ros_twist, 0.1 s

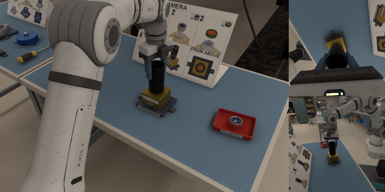R 544 387 1010, 0 0 -100, 99 16 0, 58. Camera 155 -208 1499, 38 67 -64, 85 -52 -4

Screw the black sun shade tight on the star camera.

twist: {linear: {x: 0.003, y: 0.001, z: -0.001}, angular: {x: -0.01, y: 0.01, z: -1.97}}
gripper: {position: 0.046}
